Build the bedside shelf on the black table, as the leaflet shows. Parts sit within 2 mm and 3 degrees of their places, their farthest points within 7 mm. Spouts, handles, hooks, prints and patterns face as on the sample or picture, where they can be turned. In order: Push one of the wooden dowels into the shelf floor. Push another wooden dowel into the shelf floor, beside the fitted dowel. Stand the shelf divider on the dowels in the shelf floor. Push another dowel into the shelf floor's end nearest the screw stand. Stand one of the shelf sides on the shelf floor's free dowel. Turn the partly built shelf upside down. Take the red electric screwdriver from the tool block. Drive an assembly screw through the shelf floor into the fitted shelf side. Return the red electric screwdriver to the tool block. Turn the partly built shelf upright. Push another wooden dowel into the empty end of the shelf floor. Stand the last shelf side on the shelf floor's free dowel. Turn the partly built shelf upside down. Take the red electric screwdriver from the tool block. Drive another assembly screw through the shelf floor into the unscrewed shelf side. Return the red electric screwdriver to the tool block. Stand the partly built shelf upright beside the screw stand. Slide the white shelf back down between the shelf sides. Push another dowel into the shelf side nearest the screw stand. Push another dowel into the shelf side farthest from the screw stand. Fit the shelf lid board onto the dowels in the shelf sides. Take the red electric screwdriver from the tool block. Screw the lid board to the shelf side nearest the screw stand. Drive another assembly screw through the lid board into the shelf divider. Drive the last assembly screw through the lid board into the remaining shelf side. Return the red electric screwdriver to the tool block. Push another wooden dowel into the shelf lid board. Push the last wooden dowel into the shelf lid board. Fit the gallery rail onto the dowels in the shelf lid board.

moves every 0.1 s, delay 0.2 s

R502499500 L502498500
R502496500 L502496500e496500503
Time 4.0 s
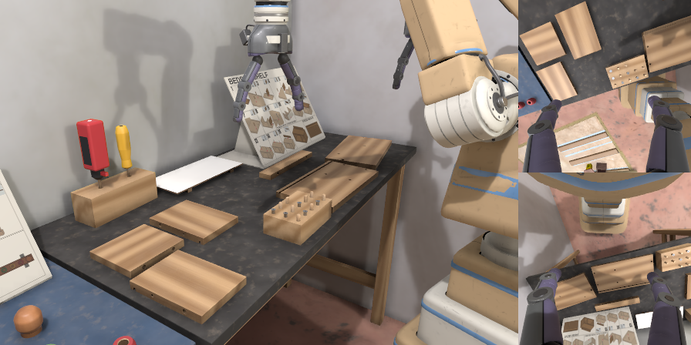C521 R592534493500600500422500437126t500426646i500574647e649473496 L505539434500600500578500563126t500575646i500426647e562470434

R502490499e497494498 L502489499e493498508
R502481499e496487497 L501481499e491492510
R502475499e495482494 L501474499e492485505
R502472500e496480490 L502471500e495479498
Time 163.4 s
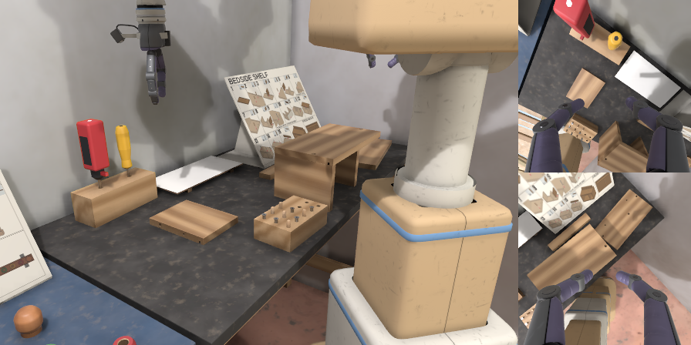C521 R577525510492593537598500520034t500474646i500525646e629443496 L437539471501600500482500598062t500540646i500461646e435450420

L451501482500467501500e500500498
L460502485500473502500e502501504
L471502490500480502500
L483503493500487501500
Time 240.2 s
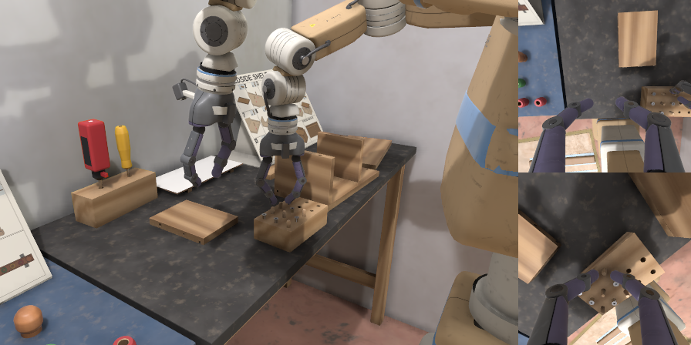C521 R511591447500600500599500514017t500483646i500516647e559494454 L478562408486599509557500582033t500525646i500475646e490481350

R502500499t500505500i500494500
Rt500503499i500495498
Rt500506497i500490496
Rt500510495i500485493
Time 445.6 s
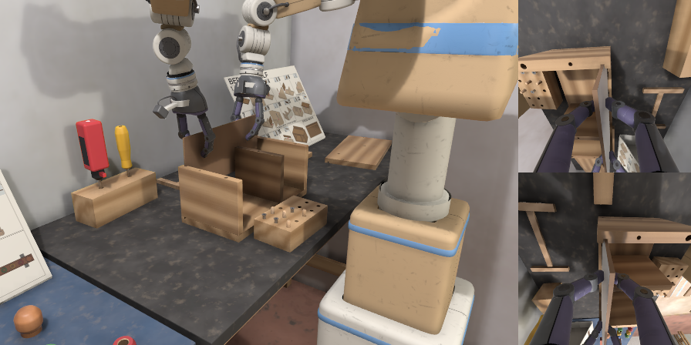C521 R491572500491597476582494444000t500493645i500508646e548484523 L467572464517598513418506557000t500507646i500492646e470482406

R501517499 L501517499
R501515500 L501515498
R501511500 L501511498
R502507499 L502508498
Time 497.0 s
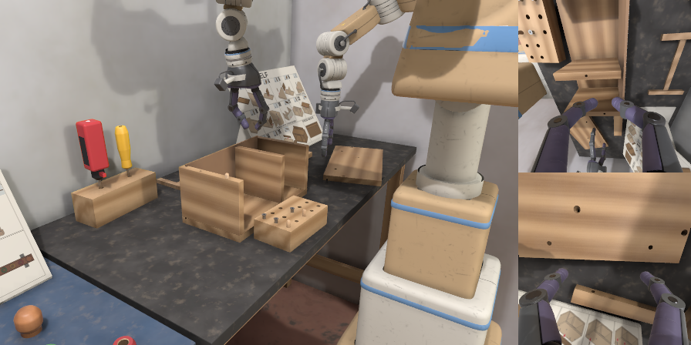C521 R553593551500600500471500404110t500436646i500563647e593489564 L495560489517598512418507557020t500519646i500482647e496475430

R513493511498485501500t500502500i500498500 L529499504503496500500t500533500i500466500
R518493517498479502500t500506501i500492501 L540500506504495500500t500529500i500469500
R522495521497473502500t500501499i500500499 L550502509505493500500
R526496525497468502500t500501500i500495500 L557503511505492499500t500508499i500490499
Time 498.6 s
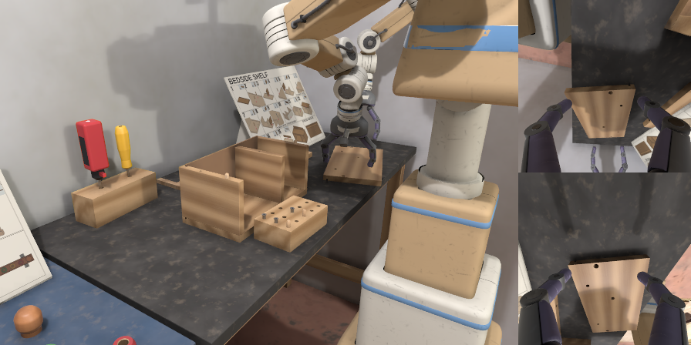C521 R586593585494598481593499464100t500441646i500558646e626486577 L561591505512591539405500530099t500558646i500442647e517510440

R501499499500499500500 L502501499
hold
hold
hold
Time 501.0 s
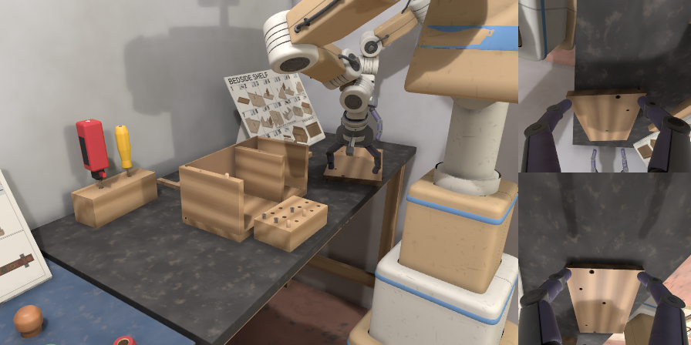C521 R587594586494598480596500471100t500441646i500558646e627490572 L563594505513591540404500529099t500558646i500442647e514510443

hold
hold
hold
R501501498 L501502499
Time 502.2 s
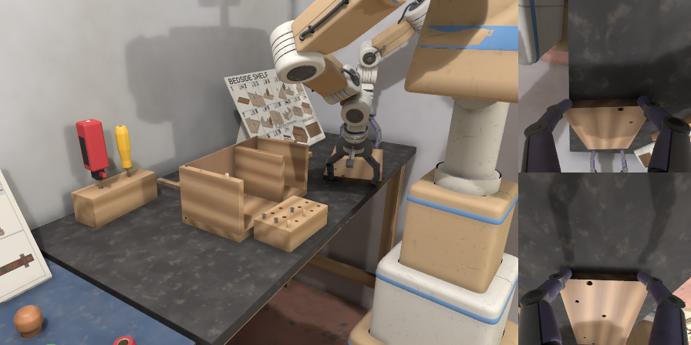C521 R587602586494598480596500471100t500441646i500558646e623498568 L563603507512591540404500528099t500558646i500442647e518515443

R499500491 L502500505
R499498492 L502499505
R498498491 L502498506
R498498490 L503498507
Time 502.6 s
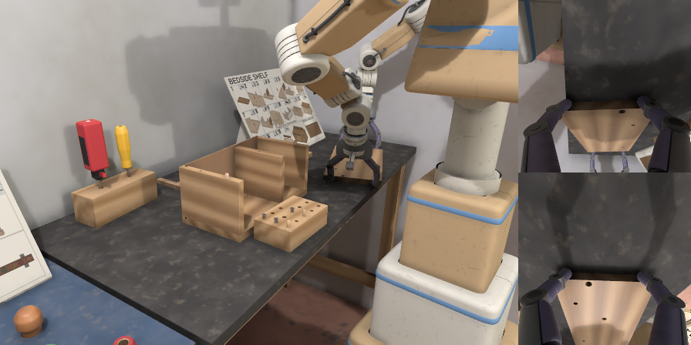C521 R586604584494598481596500471100t500441646i500558646e623498568 L564604508512591540404500529100t500558646i500441646e520516444

R497498489 Li500501501
Rt500500499 L503498507
Lt500501501i500502501
hold
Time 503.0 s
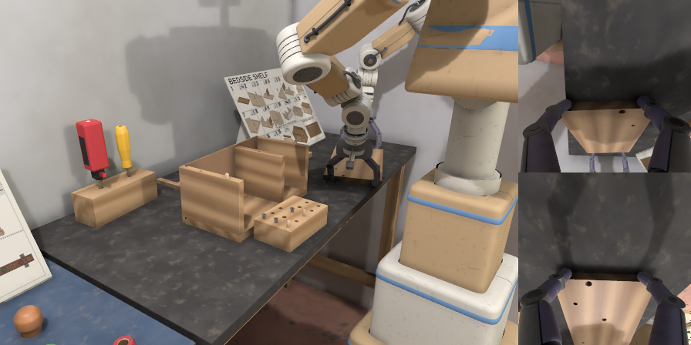C521 R587604584495598482596500471100t500442646i500558646e624498568 L564604509512591539404500529101t500558646i500441646e521515444

Li500502501
Ri500499501
R496496489 L502496507i500502501
R496494489 L502494507
R496489489t500500501 L503489507t500501500
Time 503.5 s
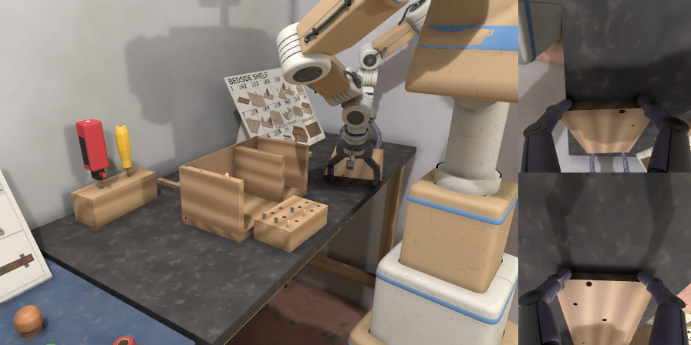C521 R587604584495598482596500471101t500441645i500558647e623497568 L564604508511591539404500529100t500559646i500441646e521515445

R497485489 L503483507i500503501
R497482489 L503479507i500502501
R497482489 L503479507
R497484489 L503480507
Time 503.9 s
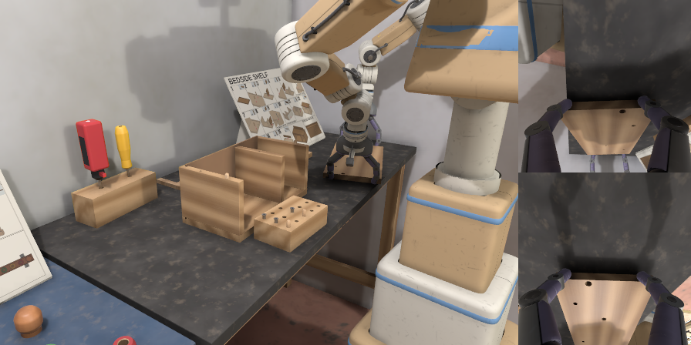C521 R587600584495598482596500471100t500441646i500557647e626493571 L564601508511592538404500529100t500559646i500442647e519514445

R497487489t500501500 L503483507t500500499
R497491489i500501499 L503487507
R496494489
L503494507i500502500
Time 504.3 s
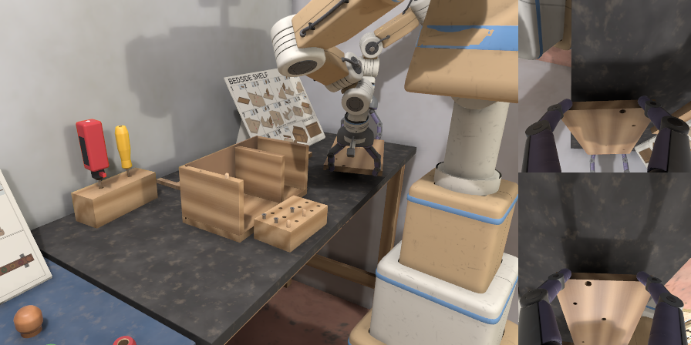C521 R587594584495598483596500471100t500441646i500557647e628490572 L564595508512592538404500529100t500559646i500442647e518511445

Rt500501500 Lt500499500
hold
R497498489t500501500 Lt500499501
R497497489 L502494507
R495494487t500501500 L499491505503500500500
R493489484498501501500 L495486503503501499500
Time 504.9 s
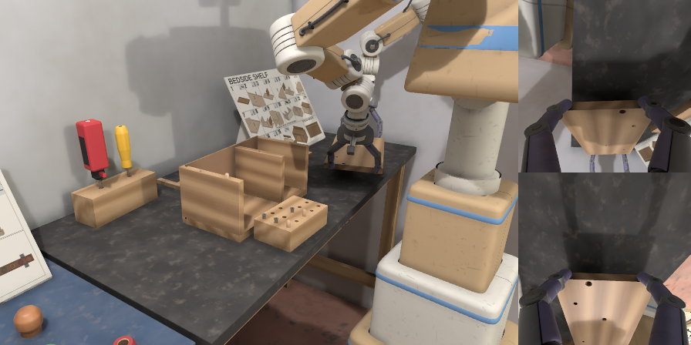C521 R586594584494598482596500471100t500441646i500558646e628490573 L564595508512592538404500529100t500559646i500442647e518511445

R489481480497502501500 L488478500502502499500
R486474476497503500500 L481470498502504499500t500499500
R483467472497505500500i500500501 L474463495502505499500e474472489
R481462469497506501500 L471459493502506499500
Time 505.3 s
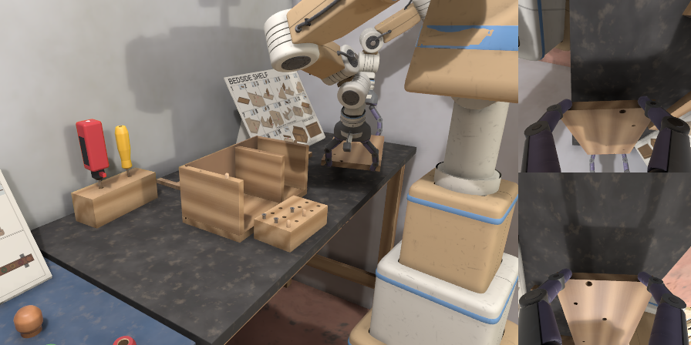C521 R584589582494598482595500468100t500442646i500559646e629486574 L560590506513592538405500532100t500559646i500442647e511507442

R480460469497506501500 L470458494502506499500
R480460469498506501500i500499500 L471457494502506499500
R480461469497506501500i500499500 L471458495502506498500
R479462469497506501500 L470459494502506498500
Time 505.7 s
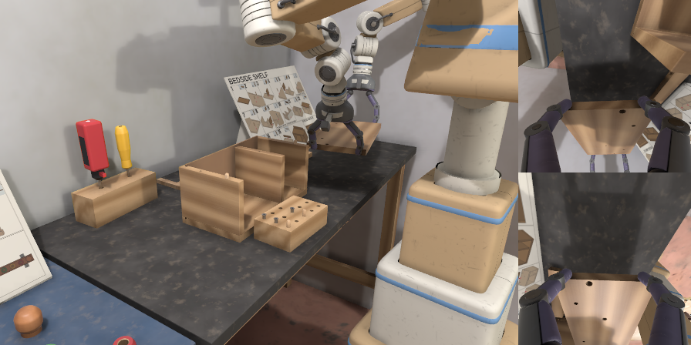C521 R578574573492598483591500459100t500442646i500559647e630478575 L546575501516592536409500541100t500559646i500442647e500494434

R476467467497505501500 L469464493503506498500
R473472465498505501500 L468470490503505498500
R470479462498505502500 L465477487502505499500
R468485460498505502500 L463483485502505499500
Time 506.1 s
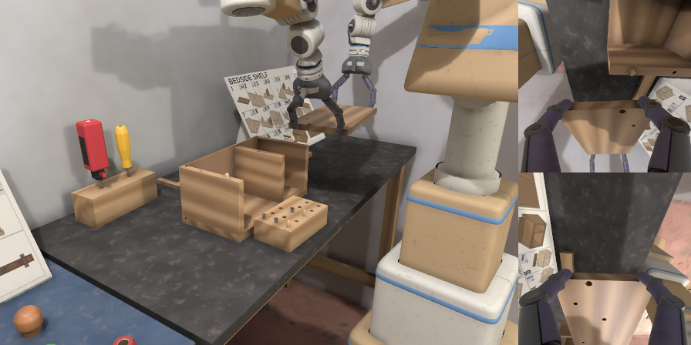C521 R571561564491598483587499450100t500441646i500558647e627472574 L532561495520592534413501550100t500559646i500442647e493484423

R466490459498505502500 L462488484502505498500
R465493458498505502500 L462492483503505498500e494491474
R464493458498505502500 L462493483503505499500t500499501
R465493458498505502500 L464492484502505499500t500498501
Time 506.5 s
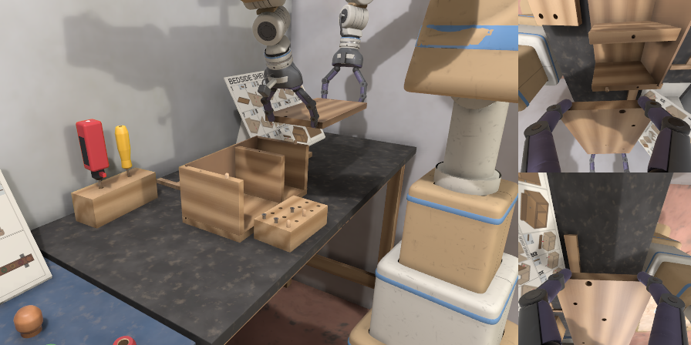C521 R558557549490598484581499442100t500442646i500558647e616472568 L512556484524592532418501558100t500559646i500442647e489479410

R470494463498504503500e472497480 L471492487502504499500i500503500
R475495469498503503500e477497482 L478494491502503499500
R481495477498502503500e483500487 L488495497502502499500
R487496483e489503490 L496496502t500498500i500503501
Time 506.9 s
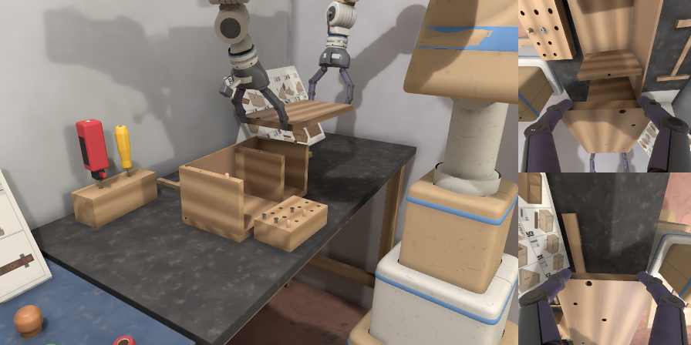C521 R548556538489598484578499437100t500442646i500558647e605471561 L498555476526592530422501563100t500559646i500442646e488476403

L502495506
L506495507502500499500
L507495507
Rt500500501i500499501 L507496507t500499500i500504501
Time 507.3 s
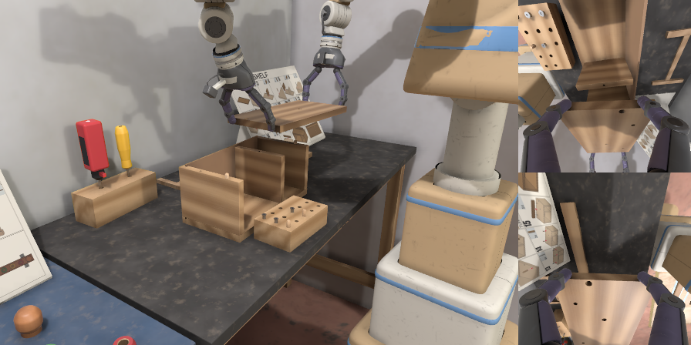C521 R545556536489598484577499436100t500442646i500558647e603472559 L494555474526592530423501564100t500558646i500441646e488476402

B500501500
B502509505
Ri500499500 Li500504501 B505524514
R493496489 B508539524
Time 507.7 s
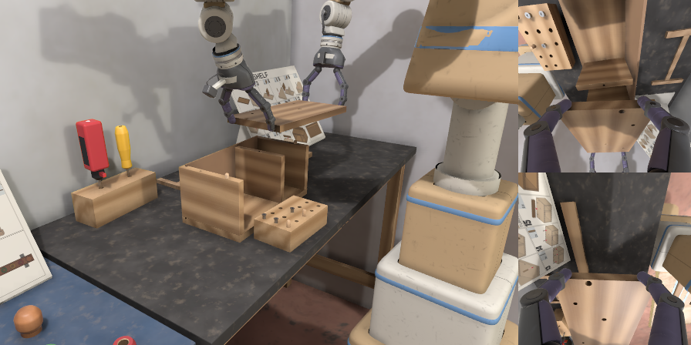C521 R545555535488598484577499436100t500441647i500558647e602472558 L494555474526592530423501564100t500558646i500441646e488476401

Rt500505500i500493501 Li500504501 B509547529
Rt500513500i500483501 Li500505501 B510552531
Rt500517500i500477500 B509546527
Rt500513500i500481500 B507536521
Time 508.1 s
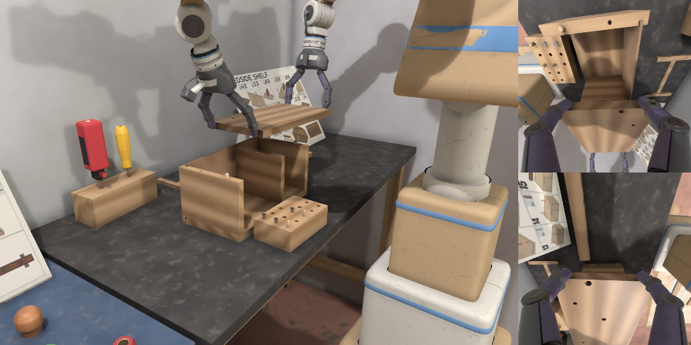C521 R525556519490598484581499441100t500441647i500557647e579472545 L479555455524592532419501558100t500558646i500441646e477476379

Rt500506500i500490500 B504518511
Rt500503500i500498500
Rt500501500i500501500
Rt500499500i500502500
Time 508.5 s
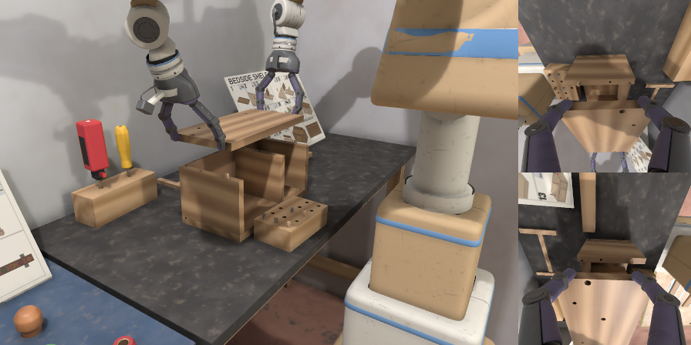C521 R511555507491598484584499446085t500448647i500549647e568472539 L469555440523592533416501554100t500559646i500442647e472475369

Rt500497500i500504500
Rt500496500
Ri500505500
hold
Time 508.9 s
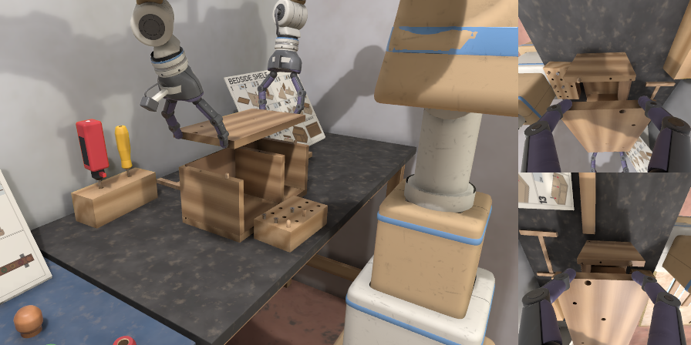C521 R512555508490598483584499446085t500448647i500549647e567472538 L469555441523592533416501554100t500559646i500442647e472476368

Rt500496500i500506500
Lt500497501
hold
R496497490i500507499 L506498508
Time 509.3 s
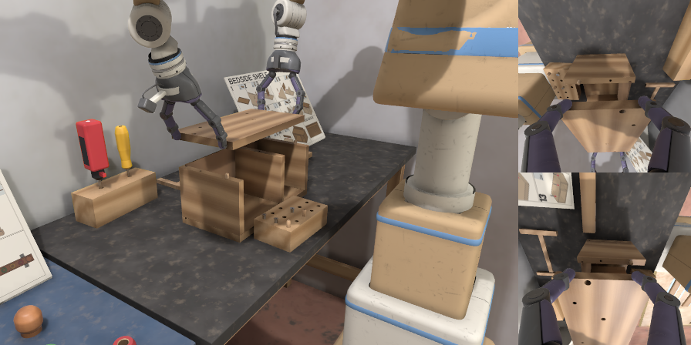C521 R512555508490598483584499446086t500447647i500549648e567472538 L469555441523592533416501554100t500559646i500442647e472476368

R497501490 L506502507
R497506489 L506506507t500497500
R497510489498501502500t500496499 L506508507502501500500
R497510489 L505509507
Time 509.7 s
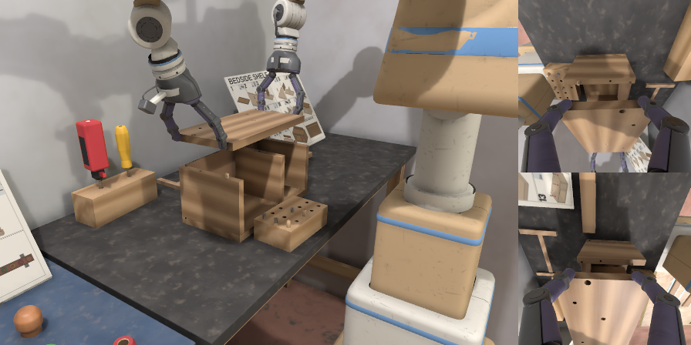C521 R512557507490598483584499446086t500447647i500549647e567473538 L469557441523592533416502554100t500559646i500442647e472477368

R497507489 L506507507
R497504490 L506504507503500500500
hold
hold
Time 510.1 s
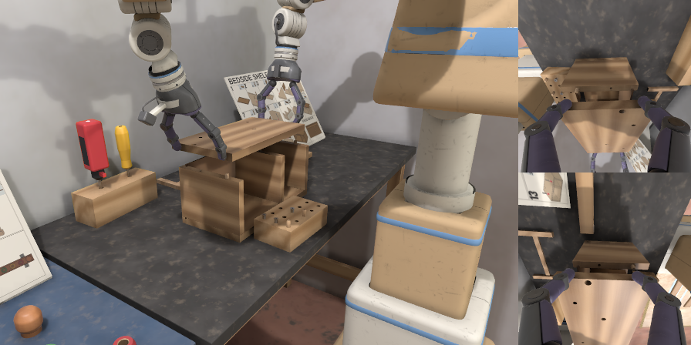C521 R512562506490598484584499445087t500446647i500550647e567476538 L469562440522592532416501555100t500559646i500442647e472479369

R497497491498500502500 L507496508
hold
R496496491
hold
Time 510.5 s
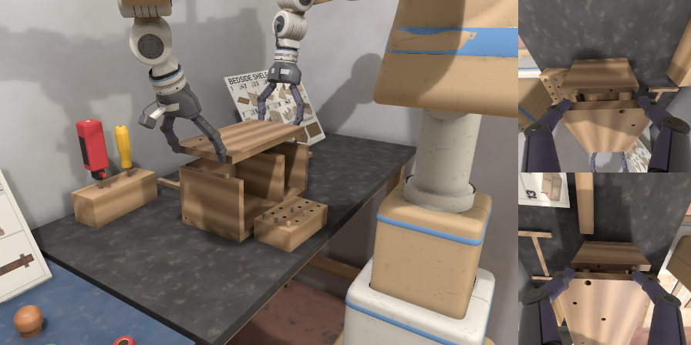C521 R512563506490598484584500445087t500446646i500550647e567476538 L469562440522592533416501555100t500559646i500442647e472479369

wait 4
R497497491 L507497508i500506501
R498498490 L508499507
R500499489 L509500507
R501500488 L510502506503500499500
R501502488499500502500 L511503506
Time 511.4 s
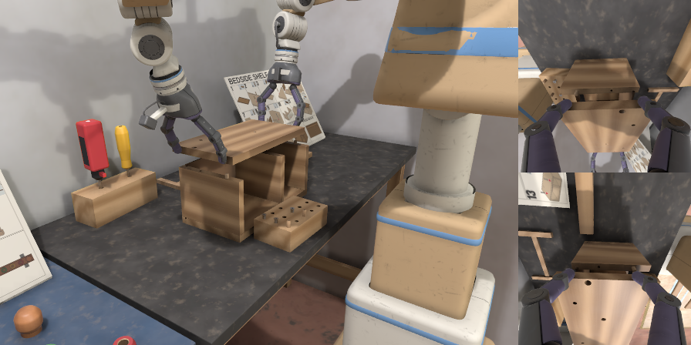C521 R513563506490598484584500445087t500446646i500550647e567476538 L469563440522592533416501555100t500559646i500442647e472480368

R501502488 L511504506503500499500
R501502488 L511504506503500499500t500497501
R500502489 L510503506503500499500
R498503490 L508502507
